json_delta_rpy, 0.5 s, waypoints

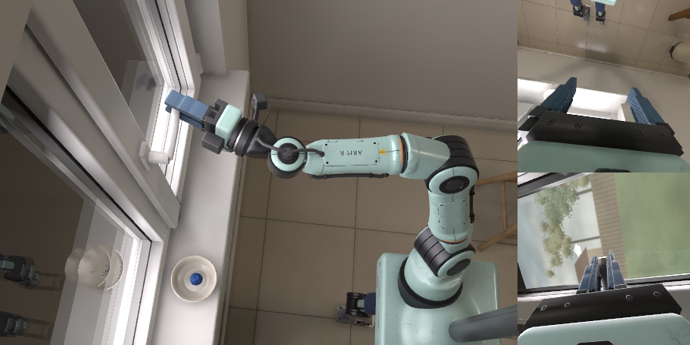R 577 -300 1419, 94 -34 10, 10 0 -99, 17. L 314 172 1269, 0 0 -100, 0 100 0, 94. Camera 380 107 2220, 4 -34 -94, -99 -11 0

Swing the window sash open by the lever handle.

{"right": {"position": {"x": -88.1, "y": -24.3, "z": 3.8}, "rotation": {"roll": 0.1, "pitch": -1.1, "yaw": 18.2}, "grip": 0.00}, "left": {"position": {"x": -1.8, "y": 0.9, "z": 0.3}, "rotation": {"roll": -0.1, "pitch": -0.1, "yaw": 0.0}}}
